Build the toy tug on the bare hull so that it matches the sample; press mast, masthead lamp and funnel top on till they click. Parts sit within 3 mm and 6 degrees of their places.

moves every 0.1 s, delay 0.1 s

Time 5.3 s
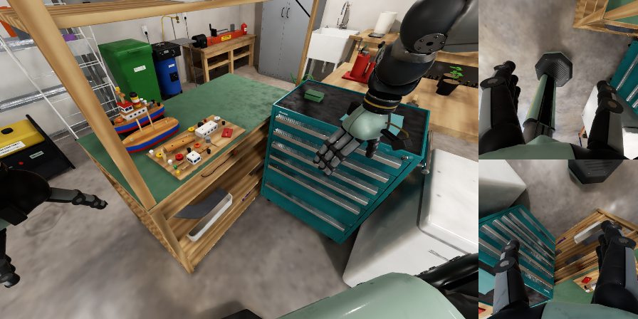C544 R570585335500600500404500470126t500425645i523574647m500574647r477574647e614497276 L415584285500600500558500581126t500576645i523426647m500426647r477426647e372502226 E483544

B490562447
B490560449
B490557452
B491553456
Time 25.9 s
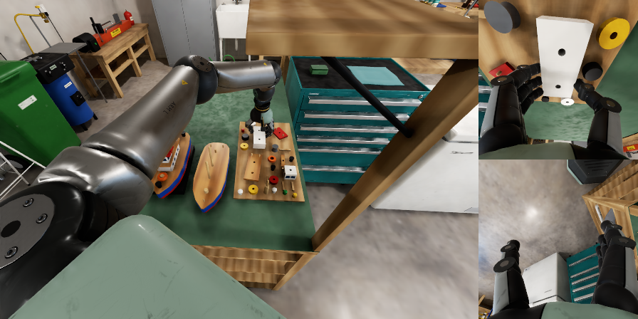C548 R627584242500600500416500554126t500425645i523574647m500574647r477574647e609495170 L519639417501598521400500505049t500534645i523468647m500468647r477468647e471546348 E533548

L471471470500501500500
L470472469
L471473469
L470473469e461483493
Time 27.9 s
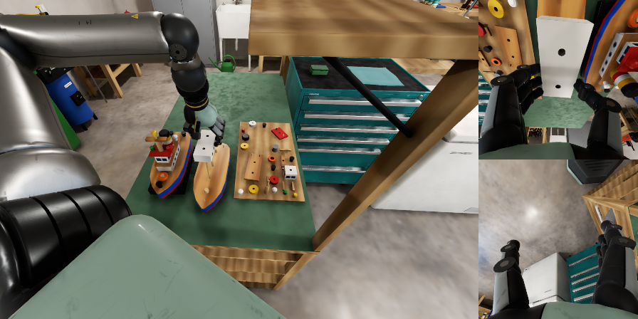C548 R627583243500600500416500554126t500425645i523574647m500574647r477574647e609495171 L471603364502598521400500508049t500534645i523468647m500468647r477468647e402525329 E533548

L501498500
L503496502500500499500
L505498504499500499500
L506504504499500499500
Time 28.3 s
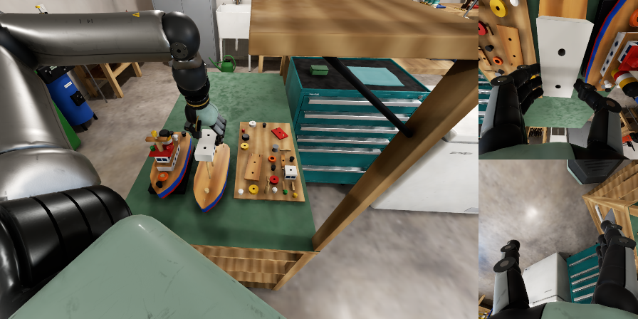C548 R627583243500600500416500554126t500425645i523574647m500574647r477574647e609495171 L472603365502598520400501508049t500534645i523468647m500468647r477468647e402524330 E533548

L505508503
L503507501500500499500
hold
L499500499
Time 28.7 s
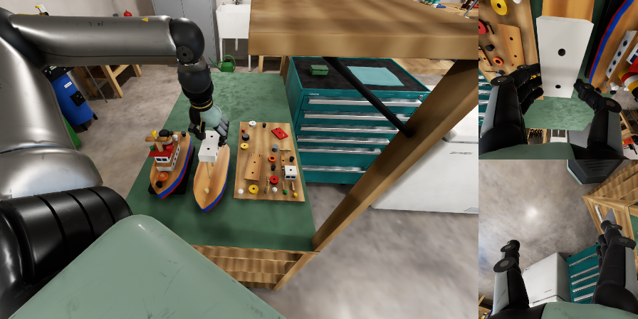C548 R627583243500600500416500554126t500425645i523574647m500574647r477574647e609495170 L474606367503598520400502508049t500534645i523468647m500468647r477468647e404525331 E533548

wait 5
L500499499
hold
hold
L500498499
hold
L500498498
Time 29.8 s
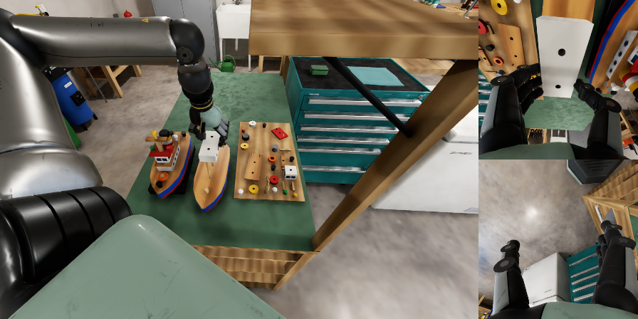C548 R627583243500600500416500554126t500425645i523574647m500574647r477574647e609495170 L474606367503598520400502508049t500534645i523468647m500468647r477468647e404525331 E533548

L502493496
L504488494
L505493494499500500500
L503501495
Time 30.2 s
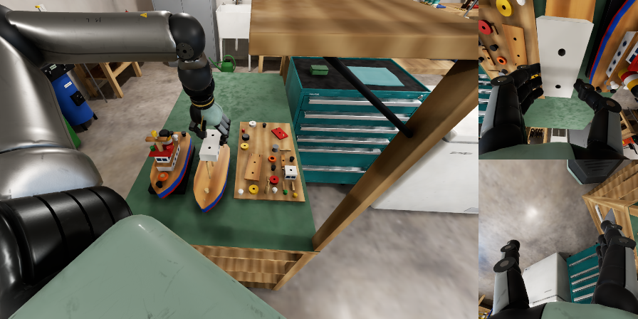C548 R627583243500600500416500554126t500425645i523574647m500574647r477574647e609495170 L476603365504598520400502508049t500534645i523468647m500468647r477468647e405524331 E533548

L501503497
hold
hold
hold
L496496498
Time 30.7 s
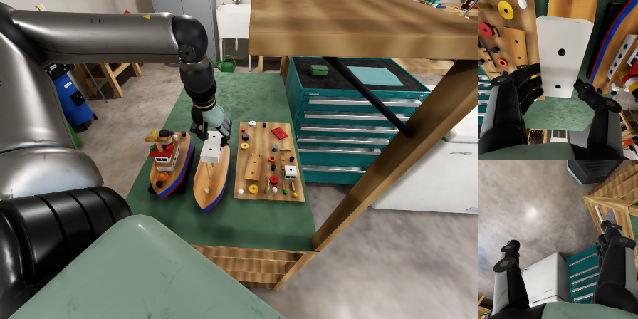C548 R627583243500600500416500554126t500425645i523574647m500574647r477574647e609495170 L476604365503598519400502508049t500534645i523468647m500468647r477468647e406523332 E533548

L492494498501499500500
L488498498
L487503498500498500500
L490505499
